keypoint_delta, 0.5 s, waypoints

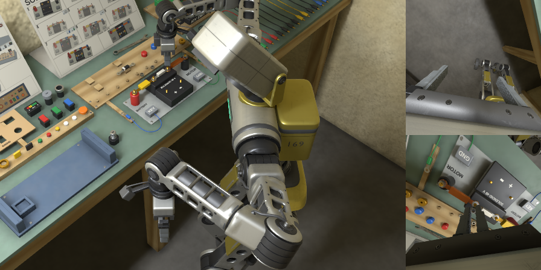R -76 1323 1452, -1 100 0, 9 0 -100, 12. L -50 1164 718, 0 100 0, -5 0 100, 110. Base. Camera 2279, 3 76 64, 100 -4 0

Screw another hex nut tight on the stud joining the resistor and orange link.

R501500495498500487502500512 L500500500
